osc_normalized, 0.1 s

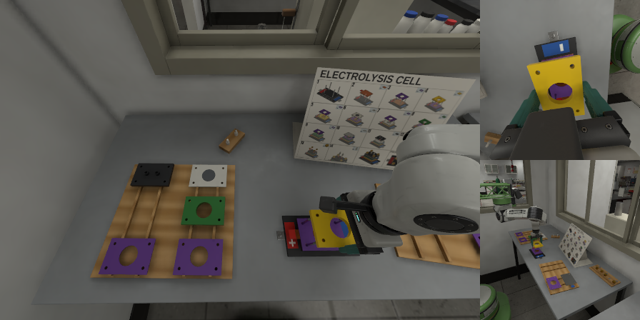R 585 -41 114, 0 0 -100, -100 -4 0, 83. Base. Camera 511 197 529, 52 2 -85, 3 -100 0

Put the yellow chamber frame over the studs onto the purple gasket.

[-0.002, 0.004, -0.003, 0.000, 0.000, 0.000, -0.56, 0.000, 0.000, 0.000]
